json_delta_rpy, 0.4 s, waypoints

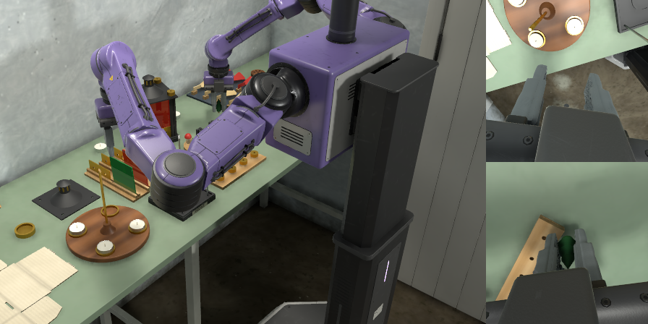R 575 -136 67, 0 0 -100, 70 71 0, 20. L 330 430 271, 0 0 -100, -43 -90 0, 46. Base. Camera -627 1095 986, 55 -62 -55, -74 -67 2

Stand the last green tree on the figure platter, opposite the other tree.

{"right": {"position": {"x": -34.3, "y": 103.9, "z": -3.4}, "rotation": {"roll": 0.1, "pitch": 0.1, "yaw": -20.5}, "grip": 0.10}, "left": {"position": {"x": -0.1, "y": 0.0, "z": 0.0}}}
